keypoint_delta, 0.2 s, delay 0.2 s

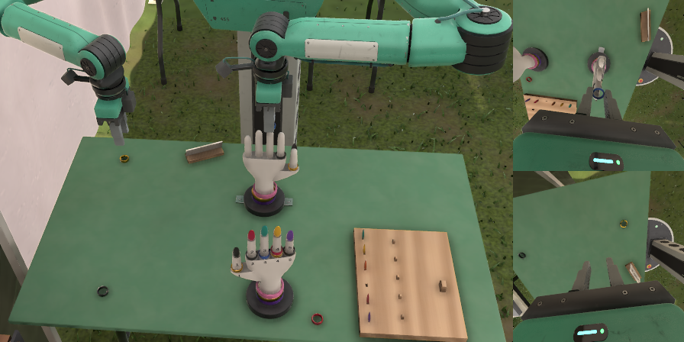R -309 916 1016, 1 100 1, 8 -1 100, 31. L 22 842 970, 0 100 0, 8 0 100, 22. Base. Camera 1094, 0 71 70, 100 1 0

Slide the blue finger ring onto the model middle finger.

R500500500 L500550500500501496501501505 B500500500
